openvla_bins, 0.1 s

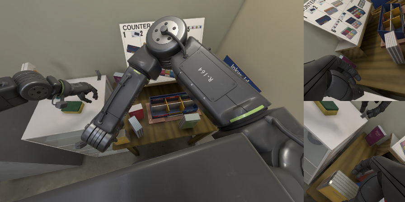R -162 143 477, 4 68 73, -19 -72 67, 56, tips 12 5 104, 20 74 105, 6 74 105, -8 33 55, -18 33 50. L -279 -9 496, 0 55 84, -58 68 -45, 13, tips 13 -27 105, 20 -52 106, 5 -52 105, -8 -34 55, -18 -32 50. Base. Head -15 57. Camera 591, 0 -55 -84

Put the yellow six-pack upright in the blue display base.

129 131 133 128 128 128 111 128 131 128 128 125 128 128 125 128 128 128 128 128 128 128 128 128 128 128 128 128 41 128 128 128 128 128 128 128 128 128 128 128 128 128 128 128 128 128 128 128 128
